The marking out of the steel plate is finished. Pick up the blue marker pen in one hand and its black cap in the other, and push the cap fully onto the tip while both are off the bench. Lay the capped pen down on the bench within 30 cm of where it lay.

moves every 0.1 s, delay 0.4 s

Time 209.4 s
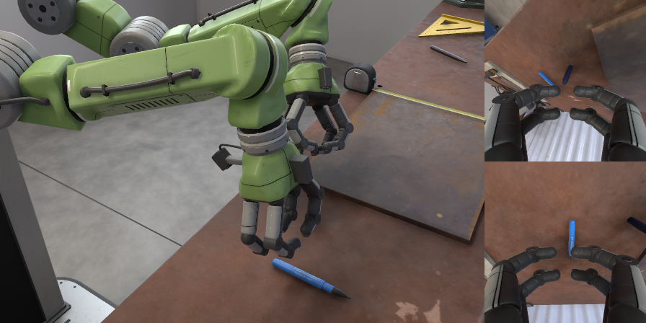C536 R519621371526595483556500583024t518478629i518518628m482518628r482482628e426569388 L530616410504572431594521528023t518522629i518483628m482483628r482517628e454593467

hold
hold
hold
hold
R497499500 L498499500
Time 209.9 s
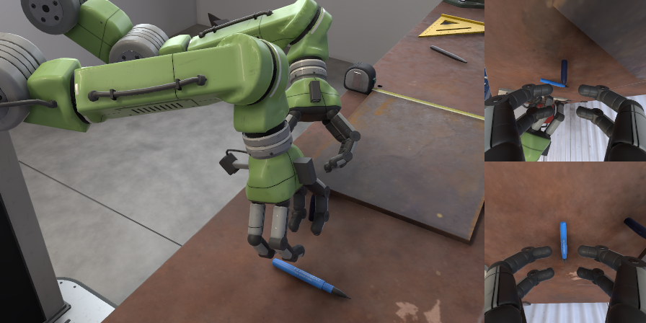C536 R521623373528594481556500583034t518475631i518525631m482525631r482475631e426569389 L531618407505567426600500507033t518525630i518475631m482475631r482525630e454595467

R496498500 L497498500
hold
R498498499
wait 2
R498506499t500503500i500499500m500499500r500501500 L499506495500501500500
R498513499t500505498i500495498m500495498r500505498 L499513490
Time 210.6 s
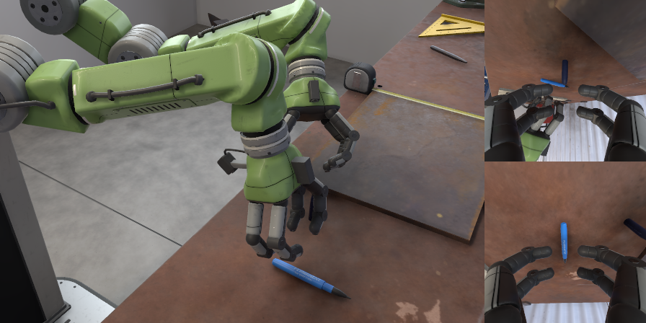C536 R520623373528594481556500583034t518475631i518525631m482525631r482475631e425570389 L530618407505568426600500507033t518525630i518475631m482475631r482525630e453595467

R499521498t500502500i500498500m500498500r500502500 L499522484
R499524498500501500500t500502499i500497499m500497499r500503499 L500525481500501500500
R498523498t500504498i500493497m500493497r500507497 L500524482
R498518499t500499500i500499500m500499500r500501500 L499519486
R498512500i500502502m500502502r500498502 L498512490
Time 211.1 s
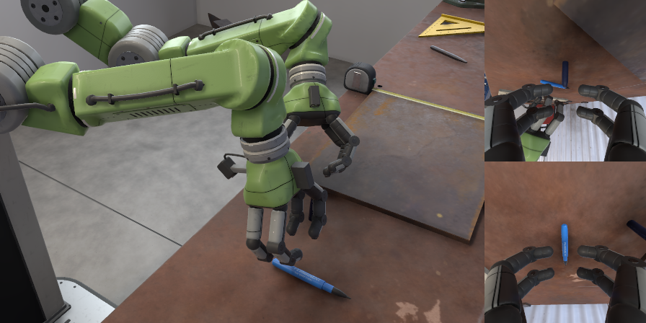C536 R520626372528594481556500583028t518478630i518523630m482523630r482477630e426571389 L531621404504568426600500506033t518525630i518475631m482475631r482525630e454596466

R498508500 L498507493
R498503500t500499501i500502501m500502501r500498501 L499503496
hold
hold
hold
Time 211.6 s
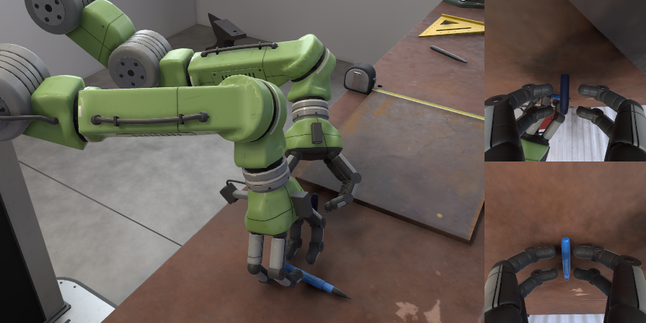C536 R521637372527594481556500583027t518478630i518521630m482521630r482479630e426573389 L531632397503568426600501505033t518525630i518475631m482475631r482525630e454597463

Rt500506500i500496500m500495500r500505500 Lt500493500i500505500m500505500r500495500
hold
Rm500495500r500505500 Li500505500m500505500r500495500
Rt500502501i500496501m500495500r500505500 Li500505500m500505500r500495500
Rt500502501i500496501m500495500r500505500 Li500505500m500505500r500495500
Ri500496501m500495500r500505500 Lt500499500i500505500m500505500r500495500
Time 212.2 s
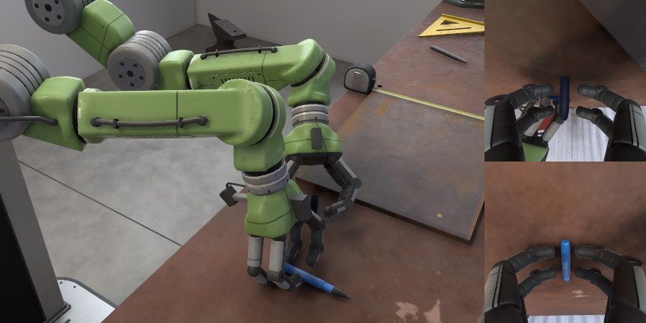C536 R520637372527594481556500583020t518482630i518519630m482519631r482481631e426573389 L531632396504567426600500505025t518520630i518478631m482478631r482522630e454597463

Rt500503500i500495500m500495500r500505500 Lt500497500i500505500m500505500r500495500
Rt500503500i500495500m500495500r500505500 Lt500497500i500505500m500505500r500495500
Rt500504500i500495500m500495500r500505500 Lt500496500i500505500m500505500r500495500
Rt500498500i500501500m500495500r500505500 Lt500496500i500505500m500505500r500495500
Rt500499500i500499500m500499500r500501500 Lt500501500i500500499m500505500r500495500
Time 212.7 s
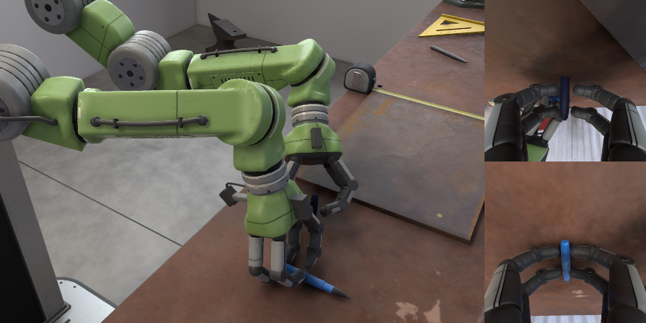C536 R520637372527594481556500583011t518486630i518513630m482512631r482488631e426573389 L531632396504567426600500505015t518517630i518485631m482485631r482515630e454597463

Rt500503498i500494497m500496497r500504497 Li500500499m500505500r500495500
Lm500505500r500495500
Rt500505498i500494497m500495497r500505497 Lt500496498i500504498m500502498r500498498
Ri500493497 Lt500492497i500509496m500507495r500494495
Rt500505498m500494497r500506497 Lt500491496i500512494m500509493r500491493
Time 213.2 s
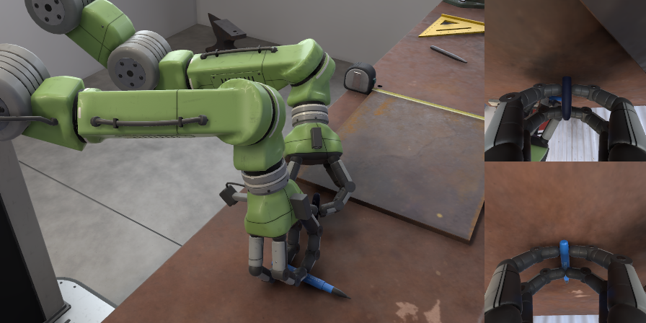C536 R520637372527594481556500583009t518486630i518512630m482507630r482493630e426573389 L531632396504567426600500505011t518515631i518488631m482493631r482508631e454597463

R494499501t500505498i500491496 L498496500i500512494m500509494
R487497503t500506497m500493496r500507496 L498491500t500493497i500512494m500509495r500491495
R477496506t500507497i500490495m500492496r500508496 L498484499i500512494r500490495
R467497509i500489494m500491495r500509495 L498479499m500510494
R465499509t500508496i500488494m500490495r500510495 L498478500t500492496i500513493r500490494
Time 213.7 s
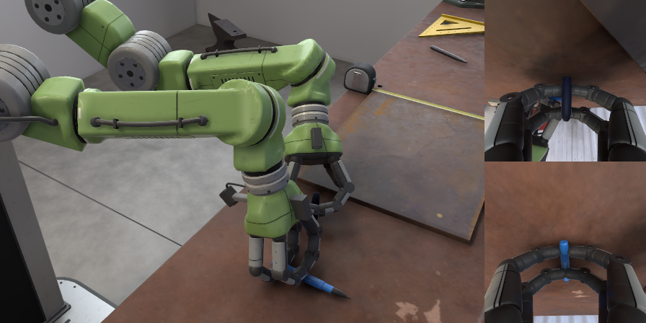C536 R520637372527594481556500583007t518487630i518511630m482506629r482494629e425573389 L531632396504568426600500505007t518513630i518490630m482494629r482506629e454597463

R470499507 L498481500
R481499504t500508495i500487493m500489493r500511493 L499488500i500513492m500511493
R491500502
R498500500500500500500
L499499500
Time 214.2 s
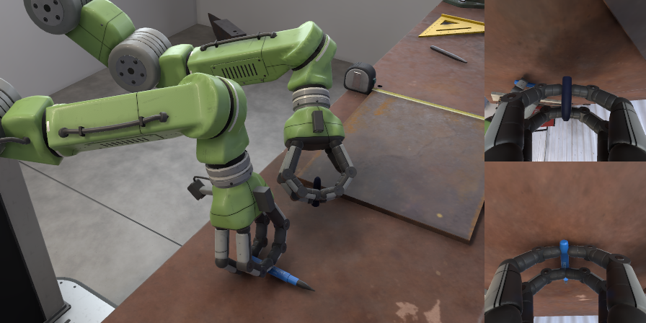C536 R506636376528594481556500583006t518488630i518511630m482506630r482494630e412585391 L531623396504568426600500505006t518513630i518490631m482494630r482506629e455595463

hold
Rt500504498i500493497m500494497r500506497
Rt500500501i500499500m500499500r500501500
Rt500499500i500501500m500501500r500499500
Rt500499499i500502500m500502500r500498500
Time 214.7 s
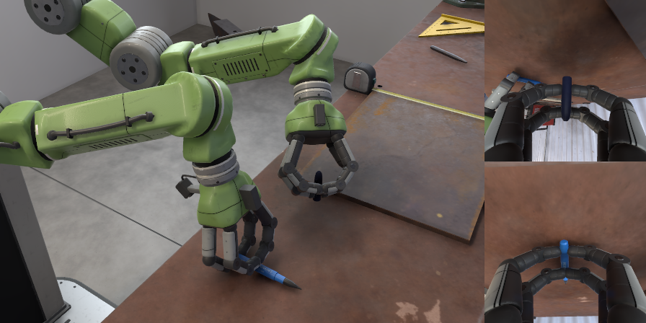C536 R504637376528594481556500583006t518488630i518510630m482506630r482494630e410586391 L531622396504568426600500505006t518512630i518490630m482494630r482506629e456595463

Rt500498498i500502499m500502499r500498499
Rt500497499i500502499m500503499r500497499
R498499500t500492500i500508499m500511500r500489500
Rt500492501i500509500m500513501r500487501
Rt500496501m500511501
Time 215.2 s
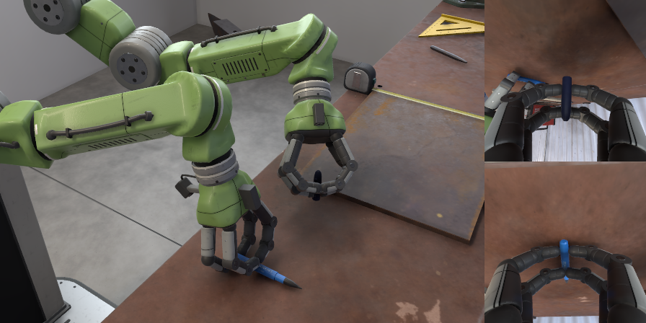C536 R504637376528594481556500583010t518486631i518513631m482508630r482492630e410586391 L531622396504567426600500505006t518512630i518490630m482494630r482506629e456595463

Rt500499500
hold
Rr500499500
hold
hold
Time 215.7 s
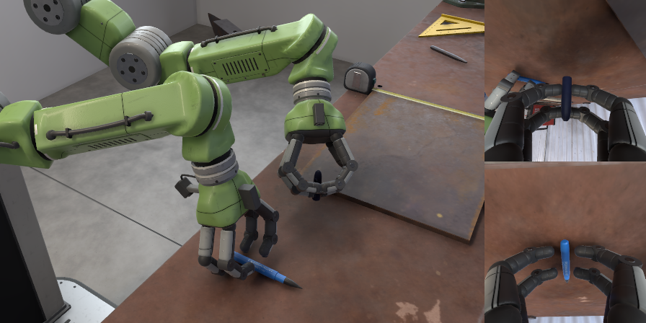C536 R504636376528594481556500583028t518478631i518522630m482521631r482479631e410586391 L531622396504567426600500505006t518512630i518490630m482494630r482506629e456595463

R498499500502500503500
R498500500505500507500
R498501500508500512500
R498504500512500517500
R498504500512500517500
R497503500509500512500
R497502500505499507500
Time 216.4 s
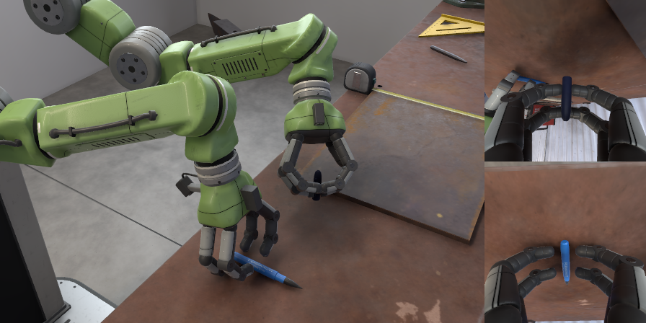C536 R504637376521597485556500583028t518478630i518522630m482522631r482478631e415582390 L531622396504567426600500505006t518512630i518490630m482494630r482506629e456595463

hold
R497501500
R497501500
hold
Rt500505500i500495500m500495500r500504500
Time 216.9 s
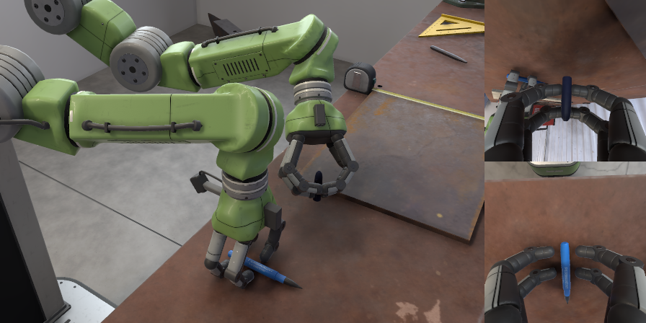C536 R503639377500600500556500583028t518478630i518522630m482522630r482478630e426570386 L531622396504568426600500505006t518512630i518490630m482494630r482506629e455595463

hold
Rr500505500
Rt500503501i500496501m500496501r500504501
Ri500496501m500496501r500504501
Rt500503500i500495500m500496500r500504500
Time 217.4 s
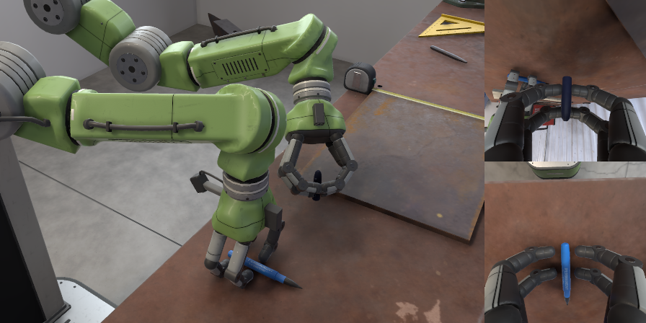C536 R503639377500600500556500583021t518482630i518519630m482518630r482481630e426570386 L531622396504567426600500505006t518512630i518490630m482494630r482506629e455595463

Rt500503500i500495500m500495500r500505500
Rt500504500i500495500m500495500r500505500
Rt500499500i500499500m500500501r500500501
Rt500504497i500492495m500492495r500508495
Rt500509493i500484489m500484489r500516489
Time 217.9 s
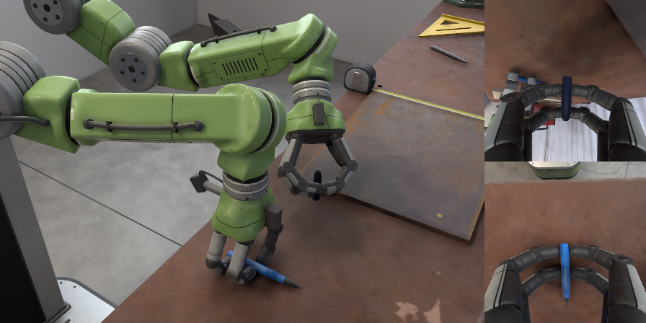C536 R503639377500600500556500583011t518486630i518513630m482513630r482487630e426570386 L531622396504567426600500505006t518512630i518490630m482494630r482506629e455595463

Rt500514491i500480486m500479486r500521486
R498497500m500481488 L496497498499499504500
R498490500t500512493i500482488r500519488 L490494496498496511500
R495481500500498498500 L483489492497493522500
R489472502500494497500t500511493 L474483488496490534500
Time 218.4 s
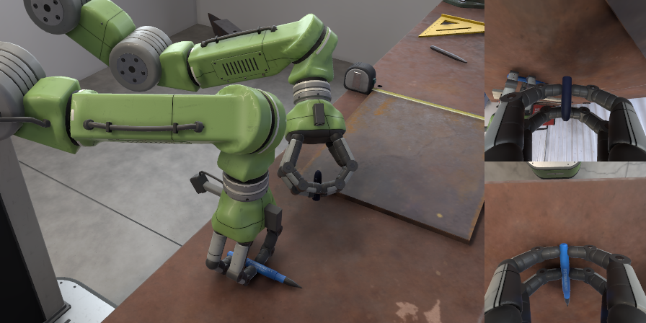C536 R503639377500600500556500583007t518487629i518510629m482511629r482488629e426570386 L531622396504568426600500505006t518512630i518490630m482494630r482506629e455595463

R478471504500487494500 L470479486497489540500
R466473507500479490500e459533504 L469480486499490542500
R455477509499472488500e447540505 L469480486501492541500e508490496
R449478511497467486500 L469480485503493542500
R447479511496466485500 L470481486505494542500
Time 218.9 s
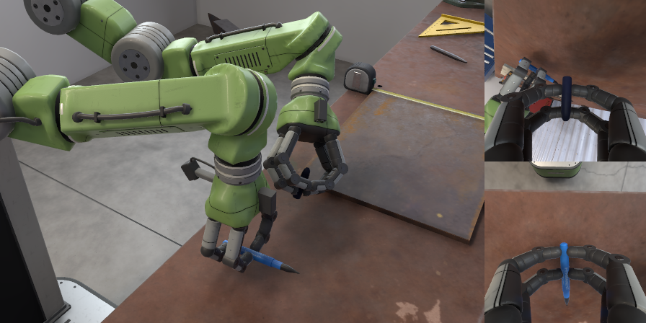C536 R499629378505600500548497588005t518488629i518510629m482511629r482489629e419574386 L522616391486561422589543517006t518512630i518490630m482494630r482506629e457591462

R456483510496472487500e464514503 L476484488506495535500e507482493
R469487507497480491500 L482489492505497525500
R484493504498489495500 L491494495502499513500
L497498498
R499500500
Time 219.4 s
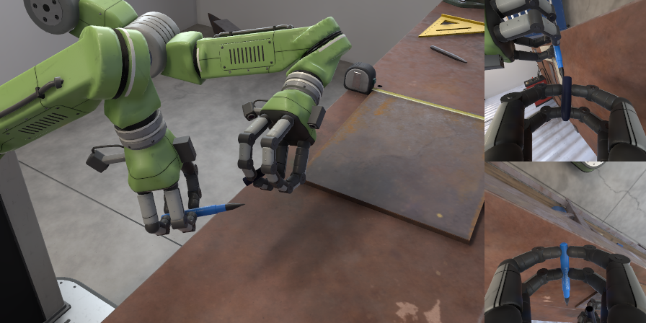C536 R478619383527596504501496600005t518488629i518510629m482511629r482489629e394589389 L507607385460547421542586530006t518512630i518490630m482494630r482506629e460587459

R499500500
L497500500500500501500i500515491m500512493r500489493
L492502499500500503500t500491496i500516490m500513492r500488492
L487505498499499505500
L486507498498498507500
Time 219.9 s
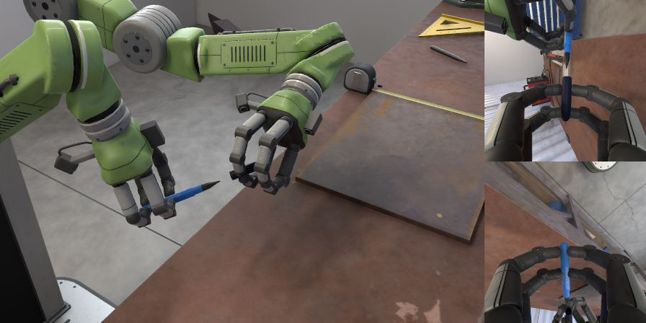C536 R473617384532595505487499599006t518488629i518510629m482511629r482489629e384593390 L504605383454542422526591533006t518512630i518490630m482494630r482506629e460583458

L487508499498497508500
L490507500498498507500
L491506500498499506500
L492504500
L492503500
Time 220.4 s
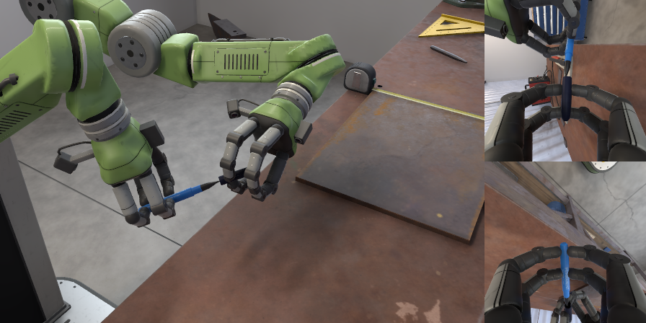C536 R472617384532595505487499599006t518488629i518510629m482511629r482489629e384593390 L499608382452536420517593532006t518512631i518490630m482495629r482506629e457586459

L494499499
L495496499
L495495498
L496495498
L497495498
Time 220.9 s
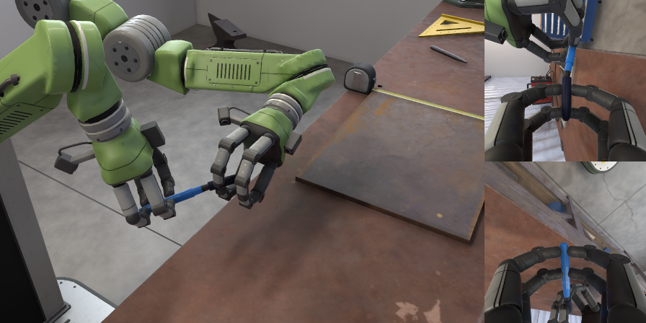C536 R472617384531595505487499599006t518488629i518510629m482511630r482489630e384593390 L496609382451532419511595530006t518512631i518490631m482495629r482506629e454588460

L497495498500500498500
L496497499501501496500
L496499499502502493500
L495502500502503490500
L495503500502503490500
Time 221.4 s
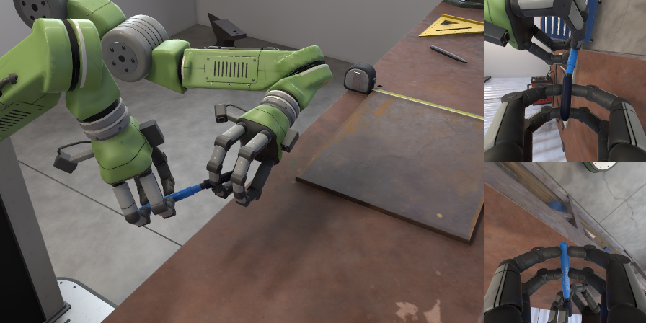C536 R473616384532594505487499599006t518488629i518510630m482510629r482489629e384593390 L495607381451533419512594530006t518512631i518490630m482495629r482506629e453588459

L496502500502501494500
hold
hold
L492501500501504499500t500489494i500518488m500514490r500486491
L487503499503507498500t500487491i500522484m500518486r500482487
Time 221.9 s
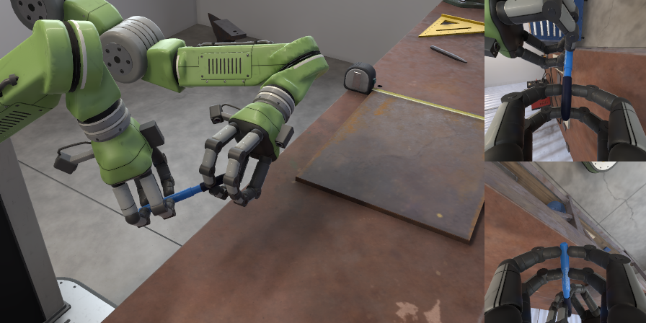C536 R473617384532595505487499599006t518488629i518510629m482511629r482489629e384593390 L494609381453542422526591533006t518512631i518490631m482495629r482506629e452589459

L486503498t500486491i500522483m500519486
R499499499500500500500 L489502499r500481487
L490503500
L490503500
Lt500487493i500521486
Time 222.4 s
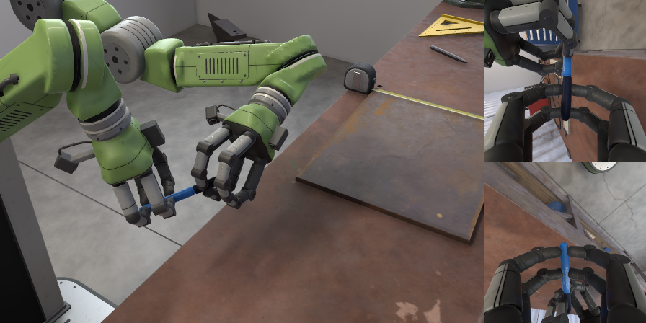C536 R472617384532595505487499599006t518488629i518510630m482511629r482489629e384593390 L490609381450545426530589534006t518512630i518490630m482495629r482505629e451588458

L494502499
hold
hold
L499500500
L503499501
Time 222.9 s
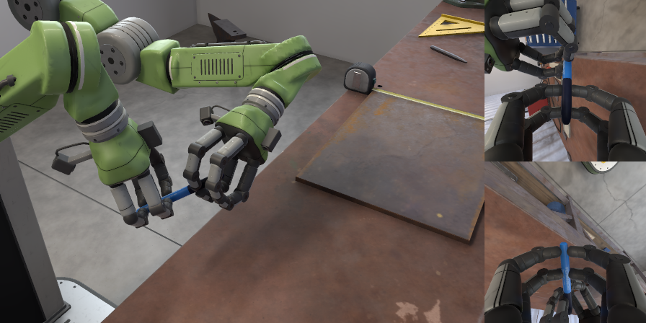C536 R472617384532595506487499599006t518488630i518510630m482511629r482489629e383593390 L488610381449545427530589534005t518512629i518491629m482495629r482505629e450589458

L504498501
L504498501
hold
hold
hold
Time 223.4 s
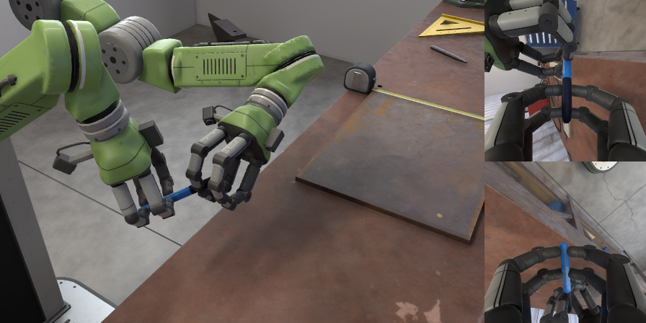C536 R472617384532595505487499599006t518488629i518510630m482511629r482489629e384593390 L490610381449545427530589534005t518512630i518490630m482495629r482505629e451588458

L499499501t500493496i500512493m500510494r500490494
L498499501t500500499i500501500m500501500r500499500
Lt500501500i500499500m500499500r500501500
Lt500501500i500499500m500499500r500501500
Lt500501499i500499499m500498499r500502499
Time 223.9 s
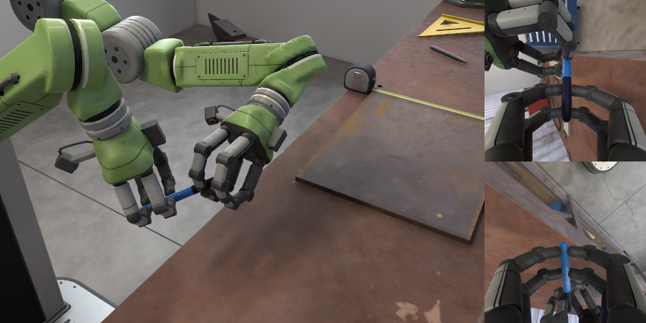C536 R473617384532595505487499599006t518488629i518510630m482511629r482489629e385592390 L490610381449545426530589534005t518512630i518490630m482495629r482505629e451588458

Lt500502499i500498499m500498499r500502499
Lt500508500i500492499m500489500r500511500
L500499501t500514500i500485499m500484501r500516501
L503496506t500509500i500489500m500485501r500514501
R499500500 L507492512t500503500r500509501
R505502499500500502500 L511487519
R514506497499500505500 L513485524
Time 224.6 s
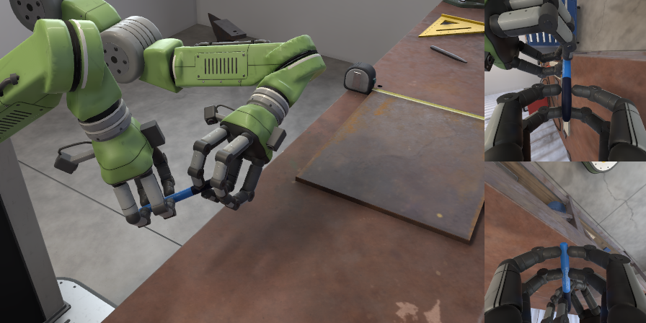C536 R473617384532595505487499599006t518488629i518510630m482511629r482489629e384592390 L490610381449545426530589534020t518519630i518484630m482487630r482513629e451588458

R531513494498501509500 L512487525
R545518491498501513500 L509490522
R548518489498501514500 L506493518
R545517489498501513500 L504494514
R538517491498501511500 L502495512
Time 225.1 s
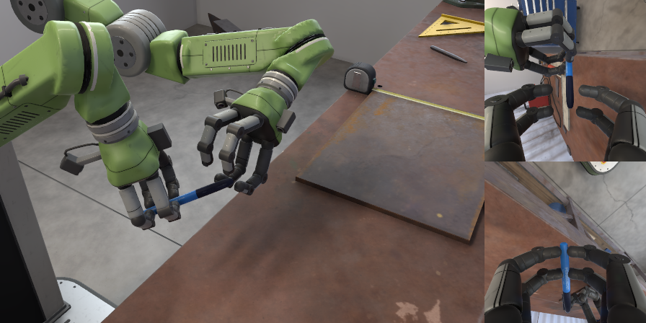C536 R477619383527596505487499599006t518488629i518510630m482511629r482489629e393589389 L495605390450545426530589534034t518525630i518475630m482475631r482525630e455585461

R529518493498501508500e544463496 L500494509e503498501
R519519495498501505500e531473497 L499496507e504497501
R508519498e516490498 Le503496500
R501517499
R499513499
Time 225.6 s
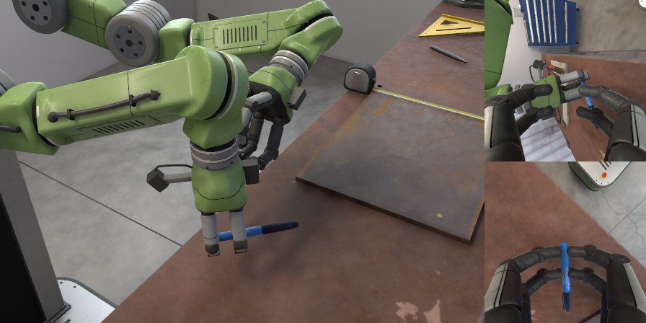C536 R499629378502600501489499599006t518488629i518510630m482511629r482489629e422571386 L499602398450545426530589534034t518525630i518475630m482475631r482525630e456582464

R499508499
R498504500
R498501500
hold
hold
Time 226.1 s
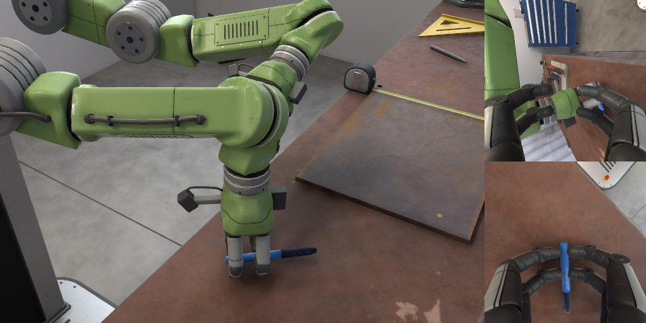C536 R503638377499600500490500599006t518488629i518510630m482511629r482489629e426570386 L499601399449545426530589534034t518525630i518475630m482475631r482525630e456581464

Rt500507496i500488492m500488493r500512493
R498501500t500501499i500497499m500498499r500503499
Rt500499500i500501500m500501500r500499500
Rt500498500m500501500r500499500
Rt500498500i500502500m500502500r500498500
Rt500497500i500503500m500502500r500498500
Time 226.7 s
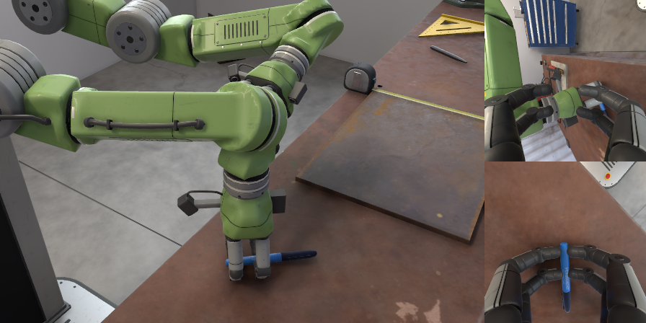C536 R503638377500600500490500599006t518488629i518510629m482511629r482489630e426570386 L499601399449545426530589534034t518525630i518475630m482475631r482525630e456581464

Rt500492501i500510501m500508500r500492501
Rt500489502i500513500m500512500r500486500
R498494500t500492502i500510501m500511501r500488501
R497487500m500506501r500491501
R494477500t500499500r500498501
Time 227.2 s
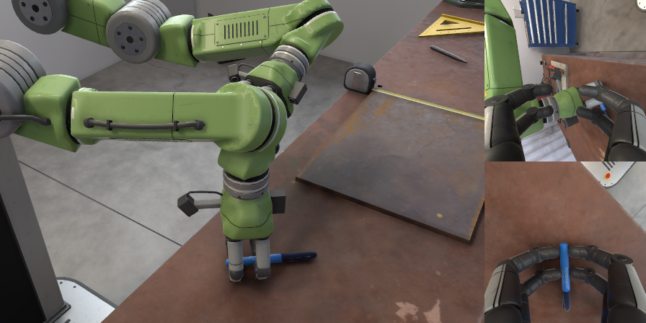C536 R503639377500600500490500599013t518484629i518513629m482514630r482486630e426570386 L499601399449545426530589534034t518525630i518475630m482475631r482525630e456581464

R488469501r500501500
R480463502r500502500
R474462502
R476468502
R482477502
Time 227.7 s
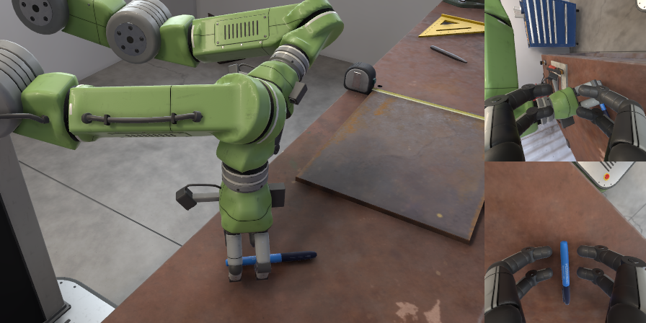C536 R502633377500600500490500599034t518475631i518524631m482525631r482473631e423570386 L499601399449545426530589534034t518525630i518475630m482475631r482525630e456581464

R490489501
R496496500
hold
hold
hold
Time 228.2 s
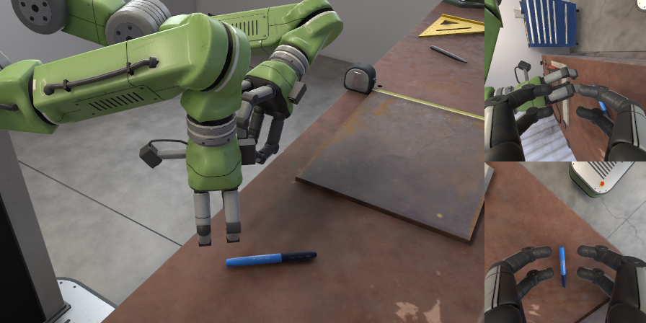C536 R492617378501600500490500599034t518475631i518525631m482525631r482475631e416570387 L499601399449545426530589534034t518525630i518475630m482475631r482525630e456581464

hold
hold
hold
hold
hold
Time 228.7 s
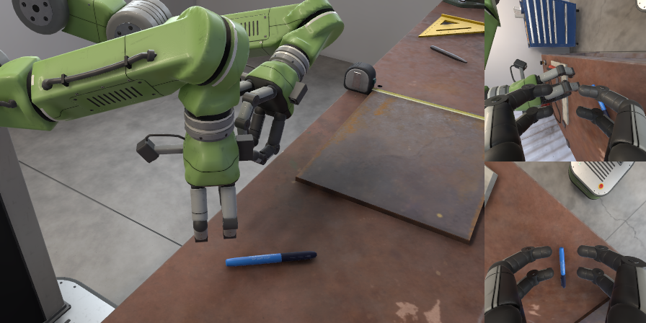C536 R492617378500600500490500599034t518475631i518525631m482525631r482475631e416570387 L499601399449545426530589534034t518525630i518475630m482475631r482525630e456581464

hold
hold
hold
hold
hold
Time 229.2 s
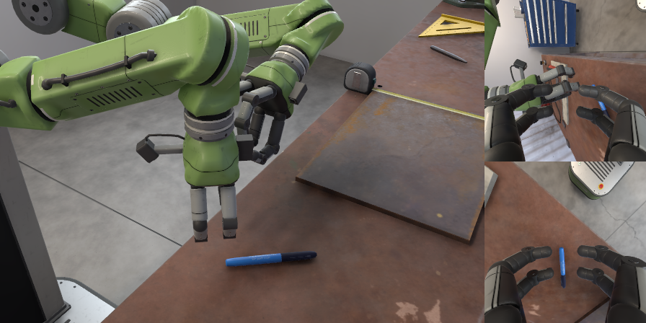C536 R492617378500600500490500599034t518475631i518525631m482525631r482475631e416570387 L499601399449545426530589534034t518525630i518475630m482475631r482525630e456581464

hold
hold
hold
hold
hold
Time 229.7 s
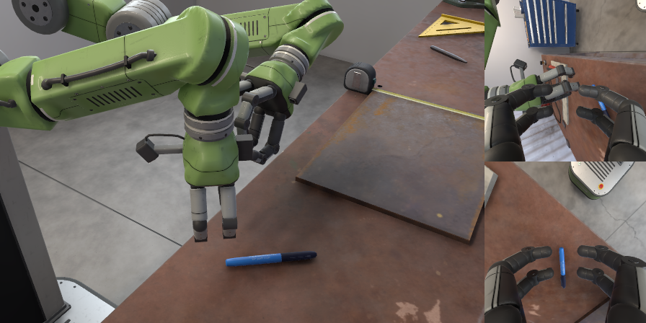C536 R492617378500600500490500599034t518475631i518525631m482525631r482475631e416570387 L499601399449545426530589534034t518525630i518475630m482475631r482525630e456581464

done
